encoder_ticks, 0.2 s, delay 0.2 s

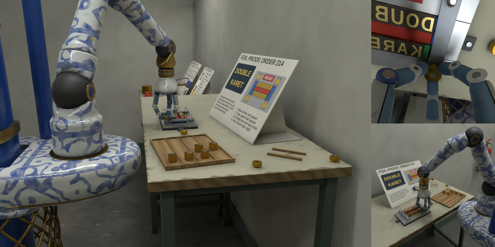R joints -69 25 -25 112 14 46 144, 337 315 49, -1 0 -100, -30 -95 0, 19, tips 0 -17 147, 14 9 146, -17 9 147. Torso joints 507. Base. Camera 236 -938 359, 13 96 -26, 99 -14 -2
1266,2328,1769,3322,2211,2575,3683,19,0,-17,147,14,9,146,-17,9,147,507,0,0,2048

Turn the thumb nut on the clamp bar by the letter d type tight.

1264,2326,1769,3323,2208,2576,3686,6,0,-18,147,15,9,146,-18,9,147,507,0,0,2048
